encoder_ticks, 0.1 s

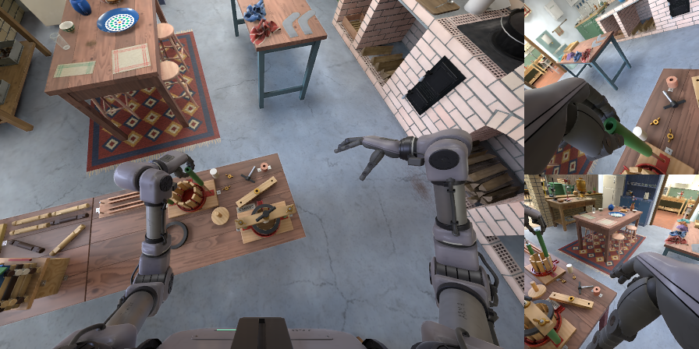R joints 16 47 116 84 -86 9, 461 -291 459, -26 42 -87, 86 52 0, 96, tips 15 -12 123, 26 105 124, 5 106 125, -16 106 122, -40 102 103. L joints 5 16 122 25 -88 -6, 479 288 348, 2 -3 -100, -95 32 -2, 14, tips 15 -30 124, 22 -61 126, 5 -57 125, -12 -42 56, -28 -40 51. Torso joints 694. Base. Head 0 69. Camera 216 0 981, 36 0 -93, 0 -100 0
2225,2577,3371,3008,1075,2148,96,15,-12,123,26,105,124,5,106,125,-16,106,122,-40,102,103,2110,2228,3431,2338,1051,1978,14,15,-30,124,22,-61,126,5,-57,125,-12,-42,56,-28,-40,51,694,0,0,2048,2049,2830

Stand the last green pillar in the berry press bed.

2225,2577,3371,3008,1075,2148,96,15,-12,123,26,105,124,5,106,125,-16,106,122,-40,102,103,2075,2207,3373,2319,1134,1937,0,21,-70,105,20,-38,116,5,-40,115,-12,-42,57,-27,-40,51,694,0,0,2048,2049,2830
